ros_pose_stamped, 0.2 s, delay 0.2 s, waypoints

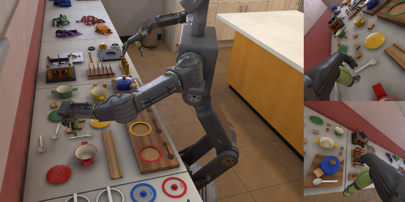R 387 -336 227, -1 0 -100, 100 0 -1, 96, tips 15 -12 123, 21 106 124, 4 106 125, -13 107 122, -28 104 102. L 551 261 67, -1 2 -100, -43 90 2, 27, tips 15 -26 125, 23 -68 126, 7 -68 126, -10 -40 66, -21 -40 59. Base. Camera 73 1199 936, 10 -82 -56, -99 -15 4
right_pose: {position: {x: 0.3870, y: -0.3355, z: 0.2270}, orientation: {x: -0.706, y: -0.709, z: 0.003, w: 0.004}}
right_gripper: {position: 0.0960}
right_thumb: {thumb_x: 0.0150, thumb_y: -0.0121, thumb_z: 0.1231}
right_index: {index_x: 0.0211, index_y: 0.1057, index_z: 0.1242}
right_middle: {middle_x: 0.0039, middle_y: 0.1063, middle_z: 0.1253}
right_ring: {ring_x: -0.0125, ring_y: 0.1067, ring_z: 0.1216}
right_little: {little_x: -0.0282, little_y: 0.1044, little_z: 0.1022}
left_pose: {position: {x: 0.5507, y: 0.2608, z: 0.0673}, orientation: {x: 0.220, y: -0.976, z: -0.009, w: 0.004}}
left_gripper: {position: 0.0269}
left_thumb: {thumb_x: 0.0151, thumb_y: -0.0260, thumb_z: 0.1246}
left_index: {index_x: 0.0235, index_y: -0.0675, index_z: 0.1256}
left_middle: {middle_x: 0.0066, middle_y: -0.0682, middle_z: 0.1256}
left_ring: {ring_x: -0.0098, ring_y: -0.0401, ring_z: 0.0663}
left_little: {little_x: -0.0212, little_y: -0.0396, little_z: 0.0591}
base: {forward: 0.0000, left: 0.0000, turn_left: 0.000}

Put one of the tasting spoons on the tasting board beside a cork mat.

right_pose: {position: {x: 0.3867, y: -0.3359, z: 0.2269}, orientation: {x: -0.705, y: -0.709, z: 0.003, w: 0.003}}
right_thumb: {thumb_x: 0.0149, thumb_y: -0.0120, thumb_z: 0.1231}
left_pose: {position: {x: 0.5456, y: 0.2493, z: 0.0547}, orientation: {x: 0.222, y: -0.975, z: -0.008, w: 0.005}}
left_gripper: {position: 0.0259}
left_thumb: {thumb_x: 0.0152, thumb_y: -0.0261, thumb_z: 0.1246}
left_index: {index_x: 0.0235, index_y: -0.0672, index_z: 0.1249}
left_ring: {ring_x: -0.0106, ring_y: -0.0402, ring_z: 0.0659}
left_little: {little_x: -0.0209, little_y: -0.0396, little_z: 0.0591}
base: {forward: -0.0002, left: 0.0001, turn_left: 0.000}
